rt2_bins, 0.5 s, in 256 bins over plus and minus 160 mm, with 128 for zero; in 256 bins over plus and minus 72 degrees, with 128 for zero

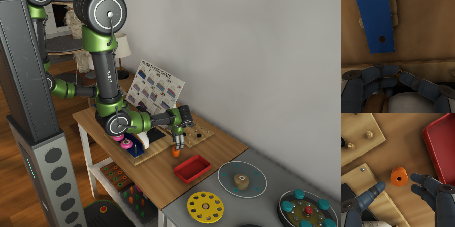R 439 -215 72, 0 0 -100, -46 -89 0, 46, tips 0 -32 145, 12 31 147, -12 31 147. L 379 153 22, -2 -9 -100, 97 -24 0, 2, tips 0 10 129, 12 -8 130, -12 -10 130. Base. Camera -333 -908 960, 60 57 -56, 71 -71 3

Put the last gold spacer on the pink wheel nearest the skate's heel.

0 128 128 128 128 128 128 161 128 128 128 128 128 128 128 128 128 128 128 131 128 128 128 255 128 127 128 128 129 128 128 128 128 128 128 128
